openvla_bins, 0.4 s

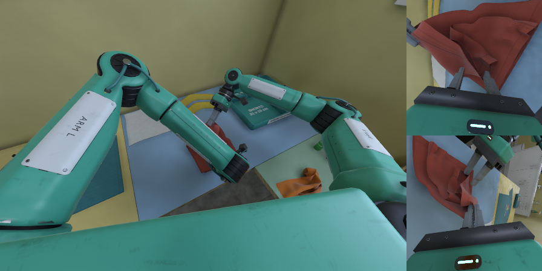R 33 -55 608, -46 87 19, -42 -3 -91, 3. L 27 83 606, -31 -7 95, 33 93 17, 47. Base. Head -8 52. Camera 586, 0 -61 -79

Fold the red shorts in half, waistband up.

128 128 128 128 128 128 14 122 128 140 128 126 129 109 128 128 128 128 128
